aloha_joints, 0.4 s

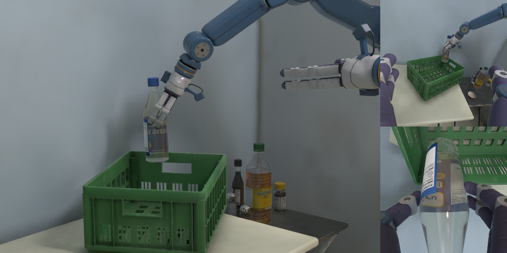R joints 125 9 69 -24 -28 -61, 759 -342 418, 46 -17 -87, 34 94 -1, 56, tips 0 -37 145, 12 35 147, -12 37 147. L joints 166 72 108 27 -48 -16, 546 254 603, 43 -90 -6, -89 -43 14, 126, tips 0 75 145, 12 -74 147, -12 -74 147. Torso joints 782. Camera 1018 1355 716, -20 -96 -18, -98 20 -1
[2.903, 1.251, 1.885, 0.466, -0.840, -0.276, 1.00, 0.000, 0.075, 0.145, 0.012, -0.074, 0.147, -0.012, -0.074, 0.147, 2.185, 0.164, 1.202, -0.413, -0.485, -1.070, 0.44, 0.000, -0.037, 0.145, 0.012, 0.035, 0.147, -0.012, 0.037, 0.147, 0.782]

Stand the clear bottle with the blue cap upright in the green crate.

[2.917, 1.272, 1.887, 0.433, -0.834, -0.251, 1.00, 0.000, 0.075, 0.145, 0.012, -0.074, 0.147, -0.012, -0.074, 0.147, 1.886, 0.130, 0.913, -0.234, -0.438, -1.269, 0.32, 0.000, -0.013, 0.139, 0.012, 0.014, 0.143, -0.012, 0.015, 0.142, 0.782]
